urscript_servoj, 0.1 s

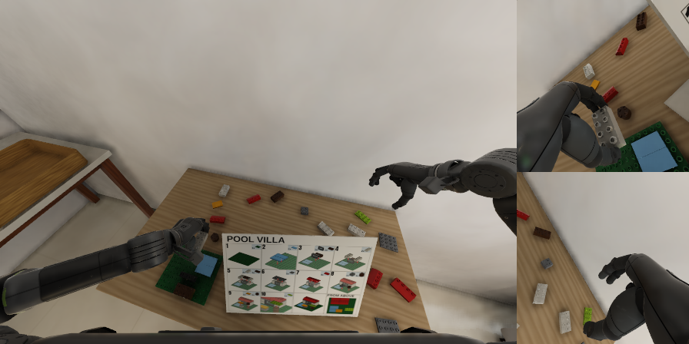R joints -6 67 20 126 70 -77 12, 369 -372 312, 1 0 -100, 97 26 1, 69, tips 15 5 125, 24 89 126, 6 89 125, -10 40 66, -22 39 59. L joints 21 65 -61 137 14 -63 62, 301 201 132, 0 0 -100, -97 25 0, 58, tips 15 -9 125, 23 -82 125, 6 -82 125, -10 -43 56, -22 -41 51. Torso joints 372. Base. Head 0 47. Camera 71 -1 724, 68 0 -73, 0 -100 0
servoj([-0.1044, 1.1648, 0.3492, 2.1976, 1.2163, -1.3485, 0.2145]) # right
rq_move(72) # right
set_thumb([0.015, 0.005, 0.125]) # right
set_index([0.024, 0.089, 0.126]) # right
set_middle([0.006, 0.089, 0.125]) # right
set_ring([-0.010, 0.040, 0.066]) # right
set_little([-0.022, 0.039, 0.059]) # right
servoj([0.3596, 1.1376, -1.0688, 2.3923, 0.2412, -1.1016, 1.0783]) # left
rq_move(100) # left
set_thumb([0.015, -0.009, 0.125]) # left
set_index([0.023, -0.082, 0.125]) # left
set_middle([0.006, -0.082, 0.125]) # left
set_ring([-0.010, -0.043, 0.056]) # left
set_little([-0.022, -0.041, 0.051]) # left
set_torso([0.372])
set_base([0.000, 0.000, 0.0000])
set_head([0.0002, 0.8197])

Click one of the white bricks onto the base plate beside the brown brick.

servoj([-0.1041, 1.1652, 0.3501, 2.1982, 1.2166, -1.3489, 0.2148]) # right
rq_move(73) # right
set_thumb([0.015, 0.005, 0.124]) # right
set_index([0.024, 0.088, 0.126]) # right
servoj([0.3434, 1.1830, -1.0611, 2.4269, 0.2391, -1.0884, 1.0926]) # left
rq_move(139) # left
set_thumb([0.016, -0.030, 0.123]) # left
set_index([0.023, -0.071, 0.124]) # left
set_middle([0.006, -0.071, 0.123]) # left
set_ring([-0.011, -0.043, 0.056]) # left
set_base([0.000, 0.000, 0.0001])
